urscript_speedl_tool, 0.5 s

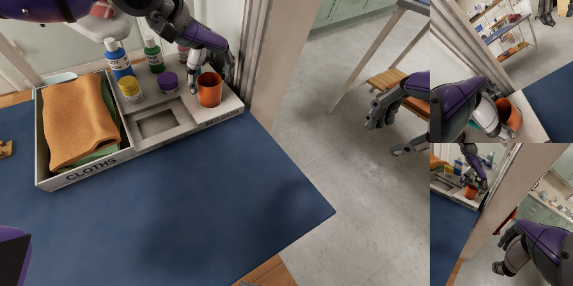R 264 233 173, 0 100 0, -22 0 98, 34, tips 15 22 124, 21 71 126, 4 71 125, -12 72 122. L -11 275 351, 0 100 -2, -84 -1 -55, 67, tips 15 -5 124, 23 -87 126, 6 -88 126, -10 -40 63. Base. Head 8 56. Camera 355, 0 83 56, 100 0 0

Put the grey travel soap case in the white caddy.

speedl(in_tool([0.000, 0.000, 0.000, 0.00, 0.00, 0.00]), a=5) # right
rq_move(165) # right
set_thumb([0.000, 0.000, 0.000]) # right
set_index([0.000, 0.000, 0.000]) # right
set_middle([0.000, 0.000, 0.000]) # right
set_ring([0.000, 0.000, 0.000]) # right
speedl(in_tool([0.001, 0.005, -0.061, 0.00, 0.00, 0.00]), a=5) # left
rq_move(77) # left
set_thumb([-0.001, -0.002, 0.000]) # left
set_index([0.000, 0.000, 0.000]) # left
set_middle([0.000, 0.000, 0.000]) # left
set_ring([0.001, -0.002, 0.002]) # left
set_base([0.000, 0.000, 0.000])
set_head([0.00, 0.00])
